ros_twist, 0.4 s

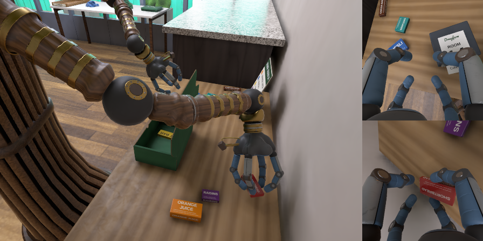R 824 -321 880, 6 -60 -80, 64 64 -43, 57, tips 0 -37 176, 39 -4 177, -4 39 177, -33 0 175. L 560 287 932, 64 6 -77, 42 -87 27, 69, tips 0 44 179, 44 0 179, 0 -45 179, -45 0 179. Base. Camera 538 -733 1465, 6 80 -60, 100 -4 3

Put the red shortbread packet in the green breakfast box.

right_twist: {linear: {x: -0.017, y: -0.005, z: 0.001}, angular: {x: 0.01, y: 0.00, z: 0.03}}
right_gripper: {position: 0.042}
right_thumb: {thumb_x: 0.000, thumb_y: 0.000, thumb_z: 0.000}
right_index: {index_x: 0.000, index_y: 0.000, index_z: 0.000}
right_middle: {middle_x: 0.000, middle_y: 0.000, middle_z: 0.000}
right_ring: {ring_x: 0.000, ring_y: 0.000, ring_z: 0.000}
left_twist: {linear: {x: 0.000, y: -0.002, z: 0.000}, angular: {x: 0.00, y: 0.00, z: 0.00}}
left_gripper: {position: 0.069}
left_thumb: {thumb_x: 0.000, thumb_y: 0.000, thumb_z: 0.000}
left_index: {index_x: 0.000, index_y: 0.000, index_z: 0.000}
left_middle: {middle_x: 0.000, middle_y: 0.000, middle_z: 0.000}
left_ring: {ring_x: 0.000, ring_y: 0.000, ring_z: 0.000}
cmd_vel: {linear: {x: 0.000, y: 0.000}, angular: {z: 0.000}}
